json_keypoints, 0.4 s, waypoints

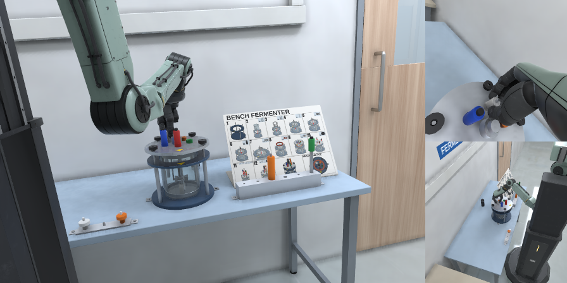R 209 475 237, -1 0 -100, -27 96 0, 12, tips 18 39 148, 31 71 150, 8 68 149, -13 51 68. Base. Camera 195 -532 439, 17 96 -24, 98 -19 -8
{"arm": {"points": [210.0, 474.9, 357.0, 212.8, 459.5, 237.0, 204.3, 489.9, 237.0], "thumb": [18.3, 38.9, 148.2], "index": [30.7, 71.0, 149.9], "middle": [7.7, 68.2, 149.2], "ring": [-13.4, 51.4, 67.6]}, "base": [0.0, 0.0, 0.000]}

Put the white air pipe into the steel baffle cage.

{"arm": {"points": [209.9, 475.3, 356.8, 213.1, 458.9, 236.8, 203.9, 491.6, 236.9], "thumb": [18.3, 37.8, 148.2], "index": [30.7, 72.0, 149.9], "middle": [7.7, 69.2, 149.2], "ring": [-13.3, 50.9, 67.9]}}
